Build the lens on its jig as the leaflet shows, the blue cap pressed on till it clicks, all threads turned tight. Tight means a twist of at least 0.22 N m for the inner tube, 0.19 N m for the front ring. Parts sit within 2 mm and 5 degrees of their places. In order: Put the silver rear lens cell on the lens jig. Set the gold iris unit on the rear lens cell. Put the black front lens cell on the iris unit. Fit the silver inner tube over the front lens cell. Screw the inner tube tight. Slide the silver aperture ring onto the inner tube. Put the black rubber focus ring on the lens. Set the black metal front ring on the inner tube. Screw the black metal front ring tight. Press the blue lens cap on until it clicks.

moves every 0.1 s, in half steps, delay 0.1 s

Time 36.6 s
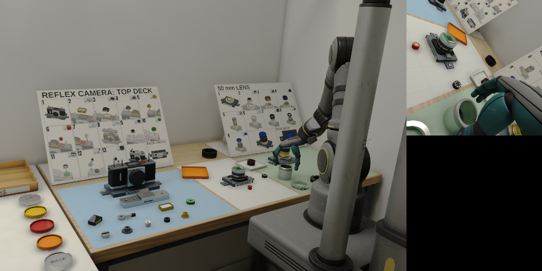C516 R577614561500600500417500556060t512503604i518575606m503575605e590514492

R500512500t500504500i499499500m500497500
R498512501i499497500
R499510503t500507500i500494500m500494500
R501508502500502500500t500511500i500490500m500490500
R501504502500504500500t500512500i500490500m500488500
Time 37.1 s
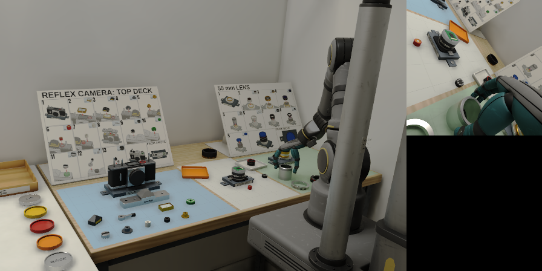C516 R577616561500600500418500557048t512509604i518570606m503569606e590515494

Rt500511500i500489500m500489500
Rt501502500i500498499m500499499
Rt501511498i500493498m500498498
Rt502520496i499489497m501496498
Rt502523495i499487497m501494498
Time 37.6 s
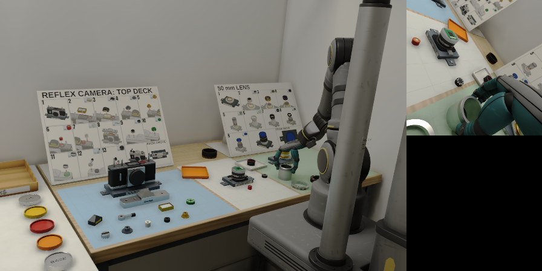C516 R577617561500600500418500558041t513512605i518565605m503565605e590515494

R500496500t502523495i499485497m500492498
R500480500500498500500t501522495m500491498
R500458504500496500500
R502426522500486500500
R506406543500474500500
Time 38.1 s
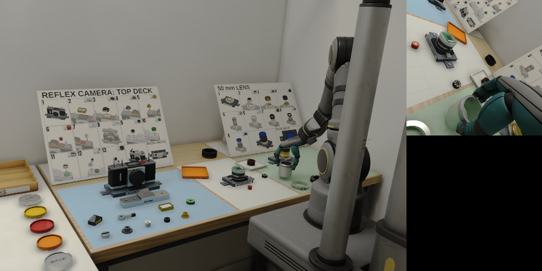C516 R577612561500600500418500557039t513513604i518565605m503564605e590514492

R515410580500462500500
R521432612500456500500
R526462638500452500500
R526484645500450500500
R525500636500456500500
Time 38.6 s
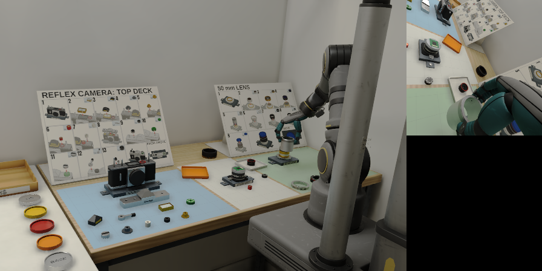C516 R581596583500600500404500529039t512513604i518565605m503564605e590519504

R521508622500464500500
R514514593503474501500
R509520563503484501500
R504518533
R502512515
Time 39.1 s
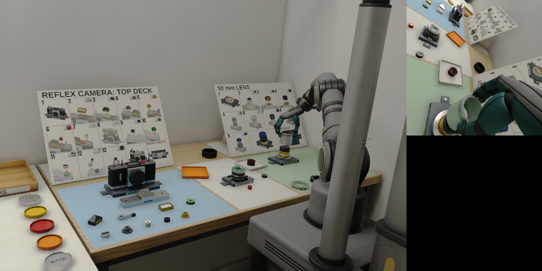C516 R585598605500600499400500506039t512513604i518565605m503564605e595545529

hold
hold
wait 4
R500500500
R500504500
R500510500
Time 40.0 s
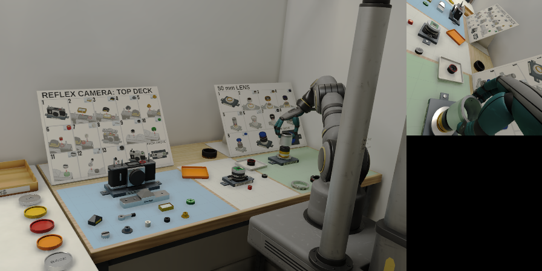C516 R585600606500600500400500506039t512513604i518565605m503564605e596549531

R500512500
R500512500
R500512500
R500512500
R500512500
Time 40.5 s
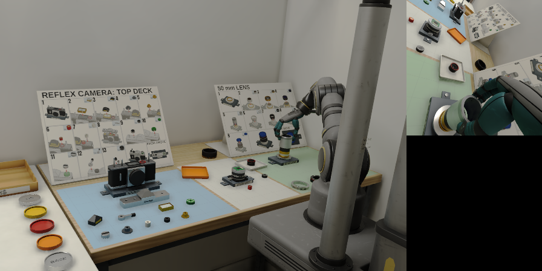C516 R586602606500600500400500506039t512513604i518565605m503564605e596549531

R500512500
R498512501
R498512501
R500512500
R500512500
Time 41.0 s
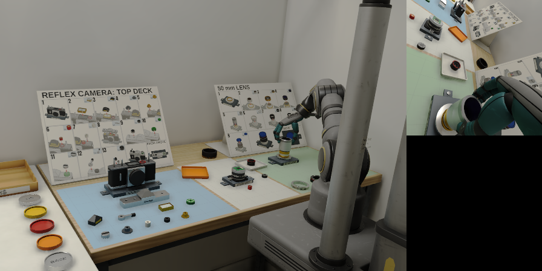C516 R585605606500600500400500506039t512513604i518565605m503564605e596550531

R500512500
R500512500
R499512498
R499512498
R500510500
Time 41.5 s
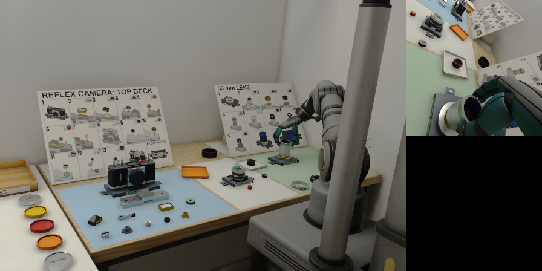C516 R586608606500600500400500506039t512513604i518565605m503564605e596550532

R500512500
R500512500
R500510500
hold
hold
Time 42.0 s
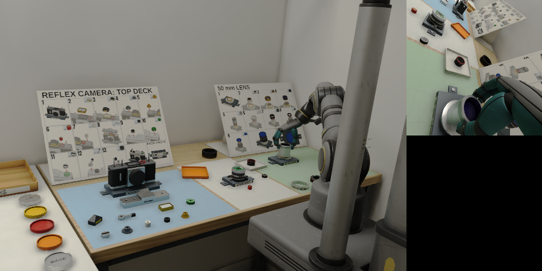C516 R585611606500600500400500506039t512513604i518565605m503565605e596551532

R498500501500514500500t501525494i500483497
R498500501500534500500t501527493i499481496m501491498
R497498499500570500500i499481496
R498498501500602500500e462404441
R498500501500622500500i499482496
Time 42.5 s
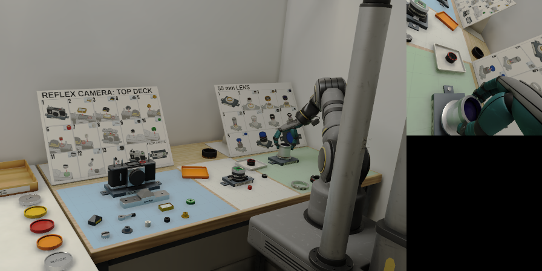C516 R585611606500600500405500532039t511513604i518565605m504564605e595544529

R500500500500628500500
R500500500500628500500
R500502500499628498500t505528492
R500504500497628499500
R502504499499628498500e354526475
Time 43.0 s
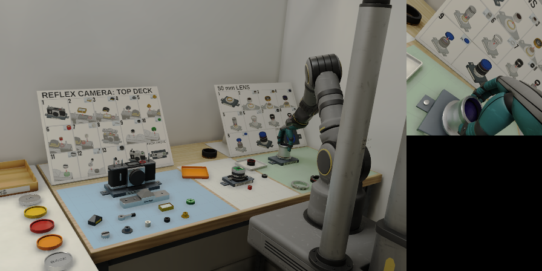C516 R585611606500600499474501597039t510514604i518565605m504565605e583528515

R501504502499628498500
R499500503501628497500
R498498504501630497500
R498498504501630494500
R498498504500630496500
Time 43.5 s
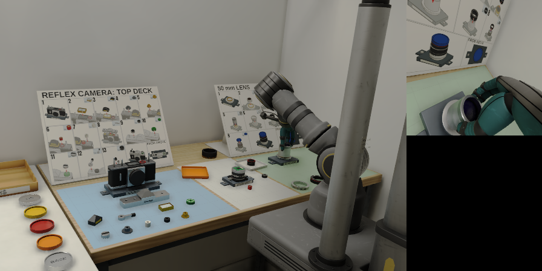C516 R586611606498600500574502568039t511513604i518565605m504564605e546549513

R498500501498628497500
R498500501498620497500
R498500501498610497500t507528493m500490498
R500500500498588497500t504516498i499490499m500494499
R502500499497554499500t501501500i500499500m500499500
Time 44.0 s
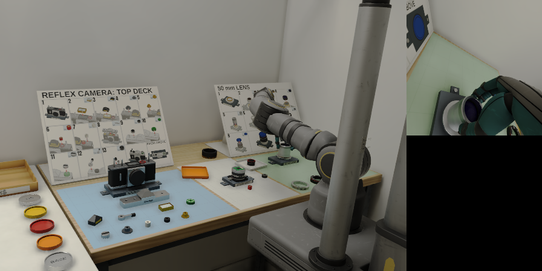C516 R585611606500600501600500492039t509514604i518565605m503565606e553564525

R500500500498510501500t500499500i500501500m501500500
R500500500498464501500t500499500i500501500m501501500e449490468
R497500499500430500500t501499500i500502500m500502500
R499500498500404500500t501498500i500502500m500503500
R499500498500386500500t501494500i500507500m500507500
